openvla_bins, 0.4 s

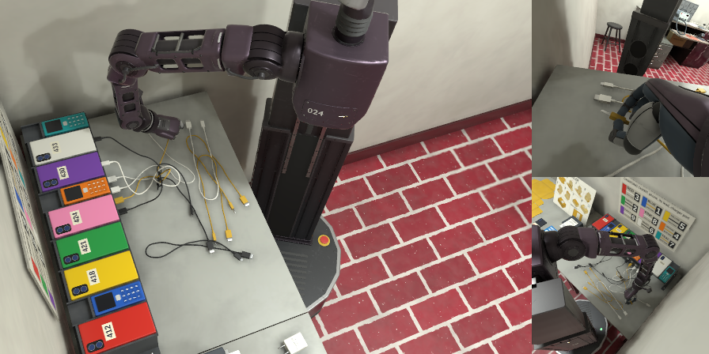R -282 -146 1725, -10 12 99, 99 10 9, 0, tips 14 30 90, 16 46 91, 6 37 56, -8 33 50, -18 33 45. Base. Camera 1450, 12 -52 -84

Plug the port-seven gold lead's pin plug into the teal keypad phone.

131 116 108 128 128 128 0 128 128 128 128 127 127 128 128 126 128 128 126 128 129 127 128 128 128
